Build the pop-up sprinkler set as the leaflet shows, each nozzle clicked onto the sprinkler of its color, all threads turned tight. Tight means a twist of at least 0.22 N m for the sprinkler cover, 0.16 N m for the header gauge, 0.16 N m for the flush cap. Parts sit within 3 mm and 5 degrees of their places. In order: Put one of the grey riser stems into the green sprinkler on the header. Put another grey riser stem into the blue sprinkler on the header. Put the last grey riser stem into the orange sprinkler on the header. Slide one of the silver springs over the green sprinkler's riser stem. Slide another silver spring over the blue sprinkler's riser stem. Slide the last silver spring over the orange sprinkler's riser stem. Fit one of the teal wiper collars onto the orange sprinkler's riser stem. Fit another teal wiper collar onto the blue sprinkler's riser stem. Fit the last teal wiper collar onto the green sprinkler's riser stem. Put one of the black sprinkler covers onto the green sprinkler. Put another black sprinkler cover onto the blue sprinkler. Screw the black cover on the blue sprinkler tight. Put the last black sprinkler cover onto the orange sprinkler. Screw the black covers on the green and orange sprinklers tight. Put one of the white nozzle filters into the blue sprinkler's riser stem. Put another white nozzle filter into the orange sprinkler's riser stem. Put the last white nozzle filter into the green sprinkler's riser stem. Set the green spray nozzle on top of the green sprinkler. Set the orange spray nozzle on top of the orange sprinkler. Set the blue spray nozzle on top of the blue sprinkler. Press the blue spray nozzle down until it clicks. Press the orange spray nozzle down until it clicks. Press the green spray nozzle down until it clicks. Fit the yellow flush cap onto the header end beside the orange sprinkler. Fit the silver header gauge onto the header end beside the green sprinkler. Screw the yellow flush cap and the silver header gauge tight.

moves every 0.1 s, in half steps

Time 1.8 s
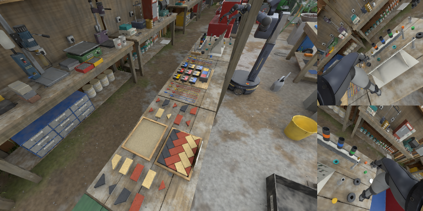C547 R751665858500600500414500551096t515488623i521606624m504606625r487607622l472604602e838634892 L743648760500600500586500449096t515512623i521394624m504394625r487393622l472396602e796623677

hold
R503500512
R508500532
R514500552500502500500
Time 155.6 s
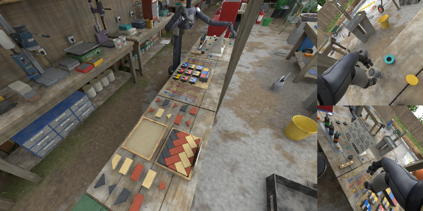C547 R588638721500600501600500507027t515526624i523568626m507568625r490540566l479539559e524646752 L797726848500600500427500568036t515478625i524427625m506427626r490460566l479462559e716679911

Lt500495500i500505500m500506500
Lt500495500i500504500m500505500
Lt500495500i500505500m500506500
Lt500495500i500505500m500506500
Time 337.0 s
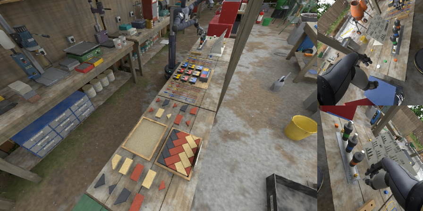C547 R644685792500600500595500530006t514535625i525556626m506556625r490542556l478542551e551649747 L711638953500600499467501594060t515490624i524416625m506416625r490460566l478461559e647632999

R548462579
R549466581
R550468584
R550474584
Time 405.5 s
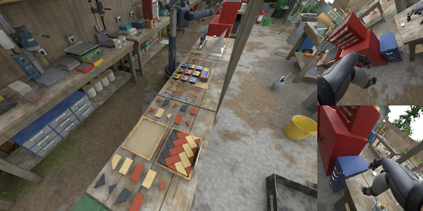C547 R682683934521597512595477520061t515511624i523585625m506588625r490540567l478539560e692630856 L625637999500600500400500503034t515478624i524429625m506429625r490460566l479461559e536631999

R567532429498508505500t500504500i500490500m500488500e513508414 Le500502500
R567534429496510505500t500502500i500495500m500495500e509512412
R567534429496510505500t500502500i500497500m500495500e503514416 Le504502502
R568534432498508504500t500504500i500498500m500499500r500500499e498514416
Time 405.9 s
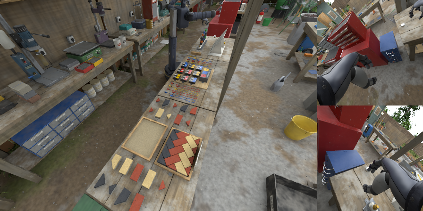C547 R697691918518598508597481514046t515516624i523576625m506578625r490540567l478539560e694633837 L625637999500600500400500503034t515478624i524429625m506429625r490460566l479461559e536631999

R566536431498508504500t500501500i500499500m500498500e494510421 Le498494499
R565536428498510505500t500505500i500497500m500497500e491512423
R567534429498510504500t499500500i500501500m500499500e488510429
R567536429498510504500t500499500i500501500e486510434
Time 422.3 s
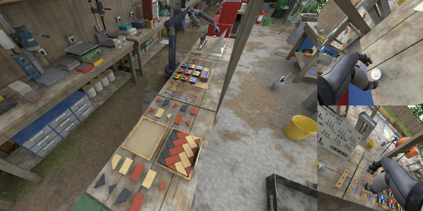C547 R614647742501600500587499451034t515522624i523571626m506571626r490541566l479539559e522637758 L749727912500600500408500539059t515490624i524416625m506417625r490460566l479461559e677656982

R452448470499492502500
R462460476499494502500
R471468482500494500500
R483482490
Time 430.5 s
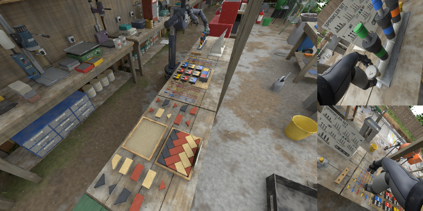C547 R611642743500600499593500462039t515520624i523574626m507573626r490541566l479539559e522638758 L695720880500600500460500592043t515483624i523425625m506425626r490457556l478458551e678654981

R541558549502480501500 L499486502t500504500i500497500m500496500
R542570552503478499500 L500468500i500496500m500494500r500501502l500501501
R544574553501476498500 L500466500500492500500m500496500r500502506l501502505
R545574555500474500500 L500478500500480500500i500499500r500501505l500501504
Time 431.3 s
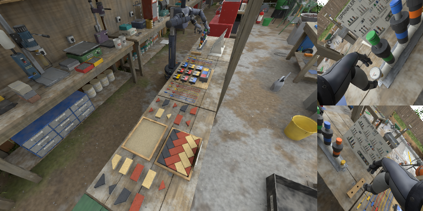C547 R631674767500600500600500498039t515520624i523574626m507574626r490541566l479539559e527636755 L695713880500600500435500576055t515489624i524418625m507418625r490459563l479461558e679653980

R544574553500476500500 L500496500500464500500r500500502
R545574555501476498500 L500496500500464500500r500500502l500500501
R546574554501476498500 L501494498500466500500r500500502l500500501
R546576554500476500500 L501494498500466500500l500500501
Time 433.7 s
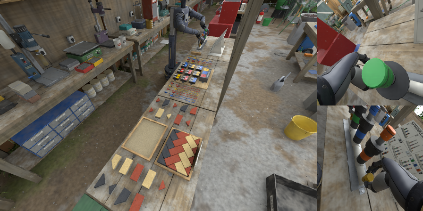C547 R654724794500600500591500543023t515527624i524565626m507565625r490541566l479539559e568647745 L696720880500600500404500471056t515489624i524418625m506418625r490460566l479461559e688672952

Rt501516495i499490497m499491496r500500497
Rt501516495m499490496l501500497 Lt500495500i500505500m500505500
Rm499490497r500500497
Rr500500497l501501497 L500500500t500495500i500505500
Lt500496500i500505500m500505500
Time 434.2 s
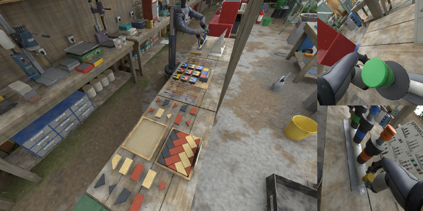C547 R654724794500600500590500543020t515529624i524564625m506564625r490540562l479539555e568647745 L696720880500600500404500471047t515484624i524423625m506422625r490460566l479461559e688672952

Rr500500497l500500498 Lt500496500i500505500
Rl500500498 Lt500501500i500505500m500504500
Rr500500497l500500498 Li500504500m500504500
Li500499500m500504500
Li500499500m500504500
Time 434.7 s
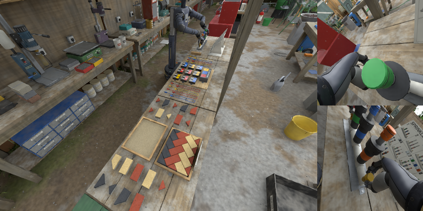C547 R654724794500600500590500543020t515528624i524564625m506564626r491540558l479540552e568647745 L696720880500600500404500471043t515485624i524427625m506428625r490460566l479461559e688672952

Rt502516496r499501498l500501499 L498500499t501494500i500503500m500501500
Lt501487499i499507499m500504499r500500498l500499498
Lt501482497i499509498m500507497r500500497l501500497
Rr500502499l500501499 Lt501487498i499507499m500506498r500500497l501499497
Lt501489498i500506499r500500497l501499497
Lr500500497
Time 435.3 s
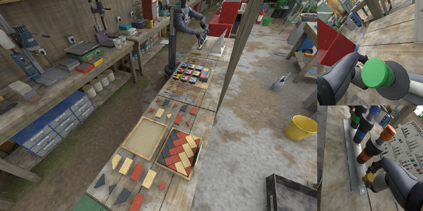C547 R654724794500600500590500543020t515529624i524564625m506564626r490542556l478541551e568647745 L696720880500600500404500471039t515482624i524428625m506429625r490460562l479460556e688672952

Lr500500497l500500498
Lr500500497l500500498
hold
Lr500499497l500499498
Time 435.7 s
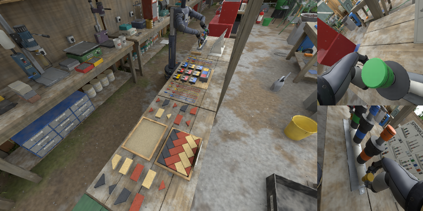C547 R654724794500600500590500543020t515529624i524564625m506564626r490543556l478542550e568647745 L696720880500600500404500471039t515483624i524428625m506429625r490460559l479460553e688672952

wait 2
R498498499 Lm500505499r499499499l500499499
R496498498
hold
Li499506499r500498499
hold
Rt502516495i498490497m500490496
R498500499499520502500 L498500499500520500500
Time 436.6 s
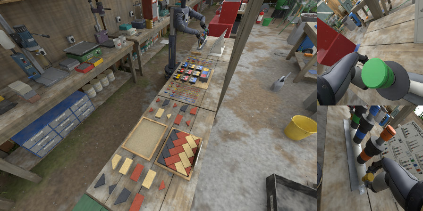C547 R654724794500600500590500543020t515529624i524564625m506564626r490543556l478542550e568647745 L696720880500600500404500471039t515483624i524428625m507429625r490457556l478458551e688672952

R496500498499548502500 L498500499500548500500
R496500500500564500500 L498500499500564500500t501488498
R498500499498578499500 L498500499500576500500e488454571
R498500499498592499500 L500500500500590500500t501487498i499507498m500506498
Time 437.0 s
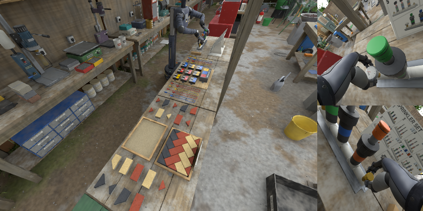C547 R654724794499600500600501499020t516529624i524564625m506565626r490543556l478542550e568653746 L696720880500600500401500516039t515482624i524428625m507429625r490457556l478458551e686665963

R498500499498600499500 L499502502500598500500t501484497i499509498m499507497
R498500499500602500500 L497502501499600502500t501482497m499508498
R498500499500596500500 L497502501499594502500t500483497e481442551
R498500499497584501500 L499500502499582502500i499510498m500508498
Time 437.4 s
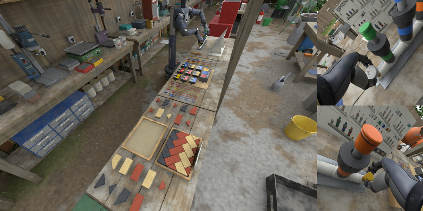C547 R654724794500600501573501432020t516529624i524564625m506564626r490543556l478542550e581665751 L695720880500600500438500578038t516482624i524428625m506429625r490457556l478458551e681653978

R498500499497574501500 L499502502500574500500
R498498499499556502500t500509497i499494498m500495498e548528526 L501500503500556500500t500491499i499506499m500505499
R498498499499528502500t500501500i500499500m500499500 L501500503499526502500t500499500i500501500m500501500
R498500499499492502500t500499500i500502500m500502500 L499502502499492502500t500501500i500499500m500499500
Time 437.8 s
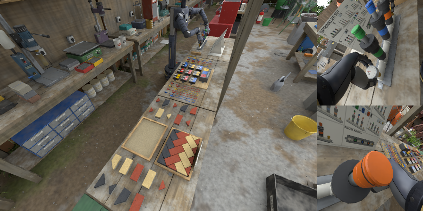C547 R654724794500600500540500408022t517527624i524564625m506564626r490543556l478542550e591672756 L696720880500600500473500596040t517482624i524427625m506428625r490457556l478458551e681648979

R496500500500454500500t500498500i500503500m500503500 L497502501502456501500t499502500i500497500m500497500e490536502
R496500498500430500500t500497500i500504500m500504500 L497502501502430501500t500504500i500497500m500496500e487558499
R500498500500414500500t499495500i500506500m500506500r500499502l500499501 L500500500500414500500t500505500i500494500m500494500r500501502l500501501
R502498501501402498500t499497500r500499504l500498505 L503498499500402500500t500502500i500496500m500494500r500502504l501502503
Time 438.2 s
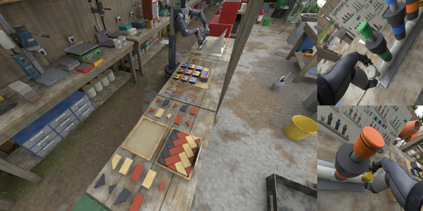C547 R653724794499600500577501437030t517524624i525569626m506568626r490543556l478541551e580664751 L695720880500600500433500574048t516486624i524423626m506423626r490457556l478458551e679657978

R500500500503396499500t499498500i499502500l500499504e422438474 L503498499501394498500t499500500m500496500r500503505l501503504
R498500499502394501500t499502500i499497500m500498500r500498508l501499507 L499500497501394498500t499497500i500502500m500502500r500502508l501502507
R500498500503406499500t499505500i499494500m500494500e467438485 L499500497501406498500t499494500i500505500m500505500
R500498500503424497500i500494500r500499505l501499504 L500500500502424501500i500505500m500505500e517544422
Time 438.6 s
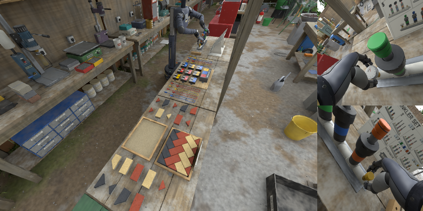C547 R653725794498600499600502507029t515525624i524569626m506569626r490540564l479539558e568652746 L695720880500600499400500507047t515484624i524423626m506422626r490460564l479461558e684670963

R501498498503434499500t500504500i500494500m500499500 L500500500502434501500t500495500i500505500m500505500
R500498500501448498500t500504500i500499499m500501499 L500500500503448499500t501501500i500506500m500505500r500500501
R500498500501474498500t500504500i500500499 L500500500503474499500t501501500i500506500m500505500
Rt500499500i500498499m500499499 L498500499502492501500i499500500m500506500
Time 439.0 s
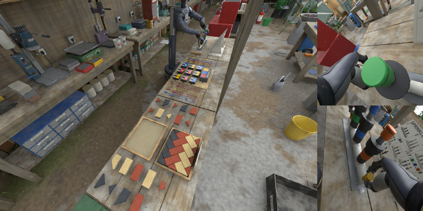C547 R653724794500600500591500542024t515529624i524568625m506568625r490540566l479539559e569646745 L696720880501600500404501471042t514485624i524428626m506428626r490460566l479461559e685677952

Rt500504499i499493499m500496499r500500499l500500499 Lt501495499i499502499m500501499
Rt500511497i499490498m500493498r500500497l500500498 Lt501487498i499506498m500504498r500499498l500499499
R499500502500512500500t501516495i499489497m500491497l501500497 L498500499500514500500t501482497i499510498m500508497r500500497l501500497
R497500501500538500500t501516495r500500497 L498500499500540500500t501487498i499508499m500507498r500500497l501500497
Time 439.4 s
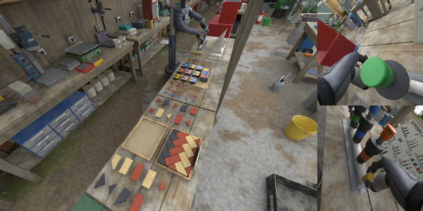C547 R654724794499600500592501539021t515530624i524565625m506566625r490540564l479539558e568647745 L696720880500600500403500474039t515482624i524428625m506429625r490460564l479461558e685676953

R498500499499560502500t501516495r500500497l501501497 L500498500500560500500r500500497l501500497e498458558
R498500499499574502500t503517495i498490498m500491498r500500497 L500498500500572500500r500500497
R500500500498588499500t504516495m500491497r500500497l500500498 L500500500500586500500t501486498i500509498m500507498r500500497l500500498
R501500498498596499500r500500497l500500498 L498500499500598500500t500483497i499510498m500508498r500500497l500500498
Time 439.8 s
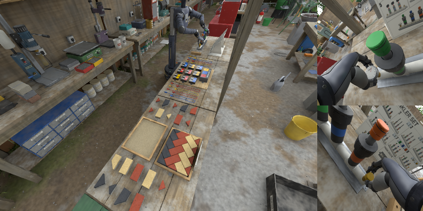C547 R654724794499600500599501486020t514531624i525565626m506566625r490540560l479540555e570654747 L696720880500600501404500528039t515482624i524428626m506429625r490460561l479461555e683667967

R499500497498600499500i498490497l500500498e568552520 L497500501499600502500t500482497i499511498l500500498
R499500497498598499500 L497500501499598502500m500509497r500499497l500499498e481440557
R499498497498588499500r500501498l500501498 L499500502499588502500
R499500497499578502500 L499500502499576502500l500499499e498456519
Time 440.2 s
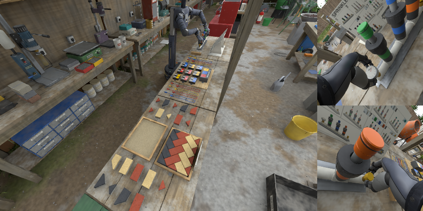C547 R654724794500600501566500424020t515530624i525564626m507565625r491540558l479540552e585665752 L696720880500600501447499585038t515481624i524428626m506429625r490459558l479460552e679655979

R499500497499564502500t502512496i498493498m499495498r500501499 L499500502500562500500t500488498i499508498m500506498
R497498497497536501500t500504499i500498499m500499499r500500501l500499501 L501500503498536499500t500497500i500502500m500502500
R496498498499504502500t500499500i500501500m500501500r500499501 L499500502499504502500t500501500i500499500m500499500r500500501l500501501
R496498498499466502500t500499500i500503500m501503500r500499501e478476481 L499500502502466501500t499502500i500498500m500498500e492526503
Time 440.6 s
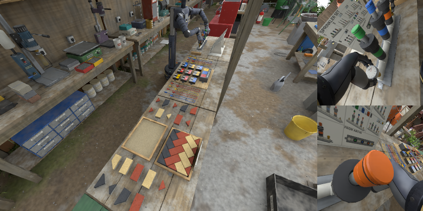C547 R654724794500600500542500409022t516528624i525565625m506566625r491540558l478540552e591670756 L696720880500600500472500596040t515482624i524426626m506427626r490459557l478460552e679651980

R498500499500436500500t500498500i500504500m500504500 L497502501502436501500t500503500i500497500m500497500e485554500
R498500499500418500500t499497500i500505500m500505500r500500501 L497500501500418500500t500504500i500495500m500495500e488566488
R498500499500404500500t499496500i500505500r500500502l501499502 L500498500500406500500i500494500m500493500r500500503l501500502
R500498500503396499500i499503500r499501505l501500505 L503498499501398498500i500496499m500495499r500500504l501501503
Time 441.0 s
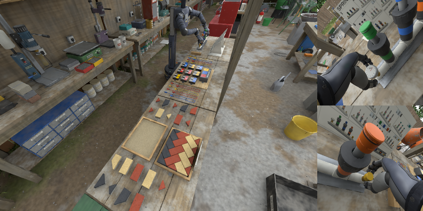C547 R654724794499600499584501446031t515525624i525571626m507571625r491540559l479539553e579661749 L695720880499600500424499565050t515486624i524421626m506421626r491459559l478461553e678663977

R500498500503398499500i499501500 L503500497501400498500i500499499m500498499l500500505
R498500499503404499500t500505500i499494500m500496501r499500506l500500505e454444486 L501500498500406500500t500494500i500506500m500505500r499500505l500500505e523556416
R499500502503418499500r500500504l500500503 L500500500500420500500i500505500m500505500
R500496500501430498500t500505500i500494500m500496500 L500500500503432499500i500505500m500505500
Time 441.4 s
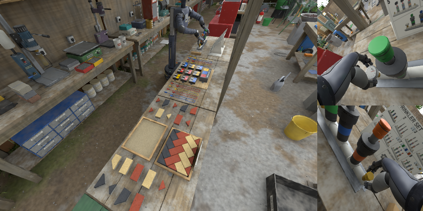C547 R653725794498600500599502513027t515527624i524568626m507568626r490540566l479539559e568650746 L696720880500600499400500501045t515484624i524424625m506423625r490459565l479461559e681676961

R500498500501436498500t500504500i500499500m500494500e506462496 L500500500503438499500t501500500i500505500m500505500r500500501e507536431
R501498498501460498500t500504500m500499499 L501500498503460499500i500505500m500505500
R500498500501486498500t500504500 L499500497502486501500i499505500m500505500
Rt500505499i499494499m500497499r500500499 L498500499i499499500m500505500
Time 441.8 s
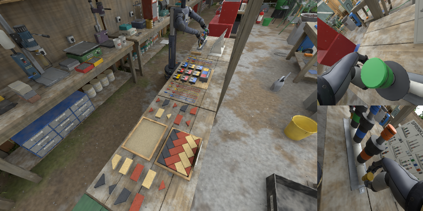C547 R654724794500600500590501543023t516529625i524568626m506567625r490540566l479539560e569645745 L696720880501600499404500470042t515484625i524428626m506428625r490459566l479461560e682681952

Rt500511496i499490498m500492498r500500497l500500498 Lt500495499i499503499m500502499
Rt500512496l501500497 Lt500488498i499506498m500504498r500500498l500500498
Rr500500497 Lt500486498i500508499m500506498r500500497l501500497
Ri499493498r500500497l501501497 Lt501487498
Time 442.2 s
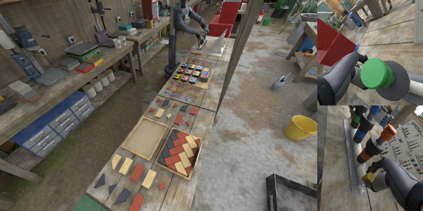C547 R654724794500600500590500543021t515530624i524565626m507566625r490540563l479539557e569645745 L696720880500600500404500471039t515483624i524428625m506428625r490459564l479461558e682681952

Rr500500497 L498500499r500500497l501499497
Rt501513496r500500497l500500498 Li499508498r500500497
Rt501512497r500500497l500500498 Ll500500498
Rl500500498 Lt501486498m500507498r500499497l500500498
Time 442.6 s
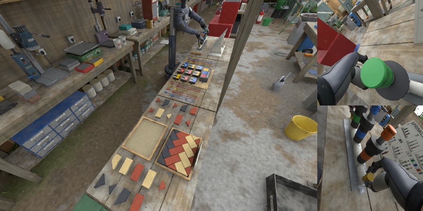C547 R654724794500600500590500543021t515530624i524565626m507566625r490540560l479540554e569645745 L696720880500600500404500471039t515482624i524428625m506428625r490460561l479460555e682681952

Rr500501497l500501498 Lt501484497i499509498m500508497l500500498
R497500501500512500500 L498500499500514500500t501482497i499510498m500509497r500499497l500499498
R497500501499540502500 L498500499500540500500l500499498
R498500499499560502500t502513496r499501499l500501499 L498500499500560500500t501484497i499509498m500508498r500499498
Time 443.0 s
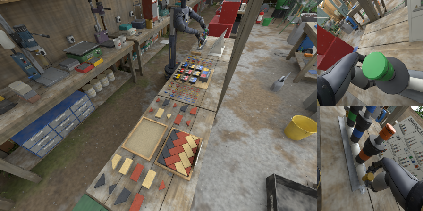C547 R654724794499600500595501530020t514530624i524565626m507566626r490541557l479541552e569647745 L696720880500600500401500484038t514482624i524428625m506429625r490459557l478459552e682679956

R498500499500572500500t503515495i498492497m499491497 L498500499500572500500t502482497i499510498m500509498l500499499
R498500499500586500500t503517494i498491497r500501499l500501499 L497500501500586500500t502484497m500508497r500499499l500499499e488438580
R500500500498598499500m499490496r500502499 L497500501500598500500t502482497m499509497
R501500498498604499500t503516495i499490497 L497500501499602502500
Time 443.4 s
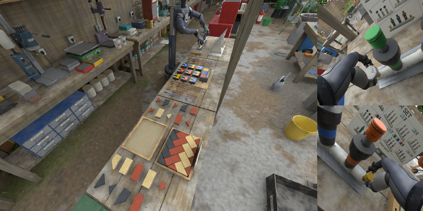C547 R654724794499600500595501468020t515531624i524565625m506566625r490542556l478542551e574656747 L696720880500600501411500546038t515482624i524428625m506429625r490458556l478458551e680667972

R499498497498602499500m500491497 L497502501499600502500t501482497e485434557
R499498497498590499500 L497502501500590500500i498511498
R499498497497578501500t501513496i498492498m500494498 L499500502500578500500
R499498497497562501500t500507498i499496499m500497499e553530528 L499500502499560502500t500489499i499507499m500506499
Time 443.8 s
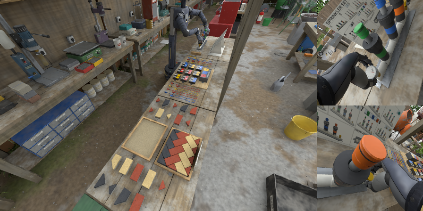C547 R654724794500600501553501415020t516530624i525565625m506565625r490543556l478542551e589668754 L695720880501600501461500592038t515481624i524428625m505429625r490457556l478458551e678656980

R499498497499532502500t500502500i500499500m500499500 L501500503499530502500t500498500i501501500m500501500
R499498497499496502500t500499500i500502500m500502500 L499500502500496500500t500501500i501499500m500499500
R496498498500456500500t500499500i500503500m500503500 L497502501500458500500t500502500i500498500m500498500e488532501
R498500499500430500500t500498500i500504500m500504500 L497502501502430501500t500504500i500497500m500497500e483558499
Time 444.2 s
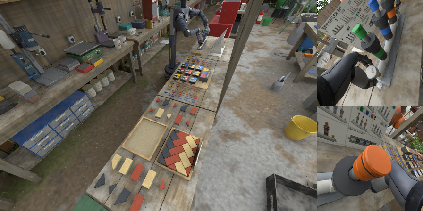C547 R654724794499600500553500415025t516527625i525566625m506566625r490543556l478542551e589667754 L695720880500600500460500592042t515483625i525426626m505426626r490457556l478458551e677657981

R498500499500414500500t500496500i500505500m500505500r500499501l500499501 L500500500500412500500t500505500i500494500m500494500r500501501l500501501
R498500499502400501500t499496500r500499502e420440468 L503500499501400498500t500503500i500495500m500494500r500503503l500500503
R497500501502396501500i499502500r500498506l501498505 L503498499501398498500t500501500r500502506l501502505
R499500502503400499500r500499504l501499503 L501498498500400500500t500499500i499499500m501499500l501501503
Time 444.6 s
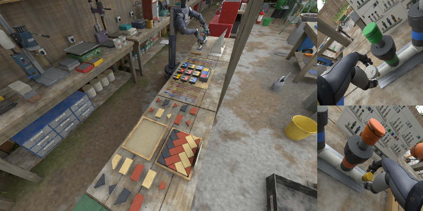C547 R653724794498600499595502470033t515523624i524571625m506571625r490542558l478540553e574656747 L695720880500600500410500544052t515487625i524420626m506419626r490460559l478459554e677671972

R499500502503408499500t500506500i499495500m500495500r500498508l501499507e459452488 L500500500500410500500t500493500i499506500m501505500r500500507l501502506
R500498500503422499500t500506500i500495500 L500500500503424499500t500494500
R500498500503432499500i500495500m500495500 L500500500503432499500t500495500i500506500m500506500e507542426
R500500500503444499500t500505500i500499500m500500499 L501500498502442501500t500500499i500506500m500506500e523506440
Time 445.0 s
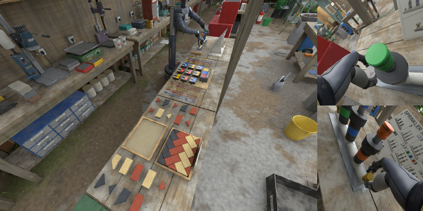C547 R653724794498600499595502530024t515528624i524567626m506567626r490540566l479539559e569647745 L695720880500600499401500485042t515482625i524425626m506424626r490460566l479461560e679683956

R500498500502468496500 L501500498502468501500t500501500i500501500m500506500
Rt500500499i500498500m500499500 Lt500495499i500503499m500502499
Rt500507498i499494499m500495500r500501499l500500499 Lt501486498i499505499m500504498r500500498l500500498e505494498
Rt501514496i499491498m500492498r500500497l500500497 Lt502479496i499509498m500508497r500500497l501500497
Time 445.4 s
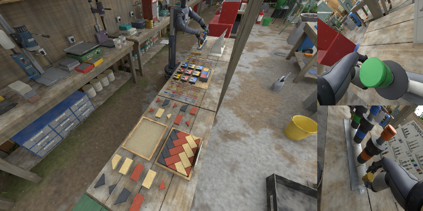C547 R654724794500600500590500543022t515529624i524566626m506567625r490540566l479539560e569645745 L695720880500600500404500471040t515481624i524427626m506426626r490460566l479461559e682682952

R500500500t501518494i499490497m500490496 Lt501485497i499508498m500507497
Rr500500497l501500497 Lt501487498i499507499m500506498r500500497l501499497
Rt501518494r500500497l501501498 Lr500500497
Rr500500497l501501498 L501498503r500500497l500500498
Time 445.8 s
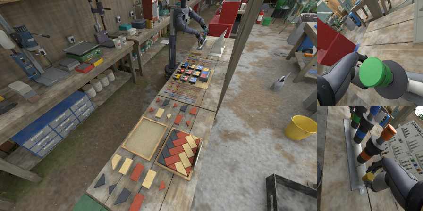C547 R654724794500600500590500543020t516531624i524565625m506566625r490540562l479540556e569645745 L695720880500600500404500471039t515481624i524427626m507426625r490460562l479460556e682681952

Rr500500497l500500498 Lr500500497l500500498
Ll500500498
Rm500491497r500501497l500500498 Lt501486497r500499497l500499498
Lt502485497i499507498l500499498
